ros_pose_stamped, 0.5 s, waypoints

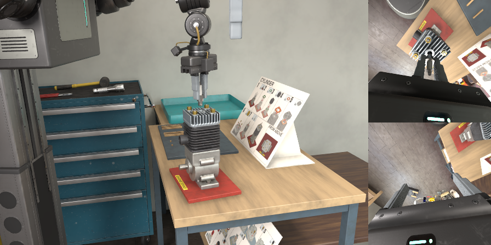R 585 -294 497, 0 0 -100, 0 100 0, 110. L 489 37 300, 0 0 -100, 66 75 0, 20. Base. Camera 567 -980 518, -12 95 -29, 99 12 -4
right_pose: {position: {x: 0.5854, y: -0.2938, z: 0.4973}, orientation: {x: 0.000, y: -1.000, z: 0.000, w: 0.000}}
right_gripper: {position: 0.1100}
left_pose: {position: {x: 0.4889, y: 0.0370, z: 0.3002}, orientation: {x: 0.353, y: 0.936, z: 0.001, w: 0.000}}
left_gripper: {position: 0.0199}
base: {forward: 0.0000, left: 0.0000, turn_left: 0.000}

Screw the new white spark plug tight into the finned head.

right_pose: {position: {x: 0.5851, y: -0.2933, z: 0.4974}, orientation: {x: 0.000, y: -1.000, z: 0.000, w: 0.000}}
left_pose: {position: {x: 0.4897, y: 0.0367, z: 0.2937}, orientation: {x: 0.288, y: 0.958, z: 0.000, w: 0.001}}
left_gripper: {position: 0.0177}
base: {forward: 0.0002, left: 0.0000, turn_left: 0.000}
